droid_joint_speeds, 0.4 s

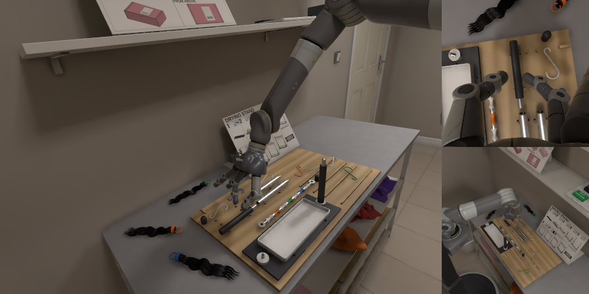R joints 41 72 32 96 -5 25 -6, 620 -11 90, 16 49 -86, 88 -47 -10, 26, tips 0 -26 176, 30 124 157, 0 24 178, -30 125 157. Torso joints 990. Base. Camera 314 541 588, 49 -76 -42, -86 -49 -12

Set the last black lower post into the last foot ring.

[0.07, 0.17, 0.10, -0.13, -0.20, 0.04, -0.37, 0.83, 0.000, 0.000, 0.000, 0.000, 0.000, 0.000, 0.000, 0.000, 0.000, 0.000, 0.000, 0.000, 0.000, 0.000, 0.000, 0.000]
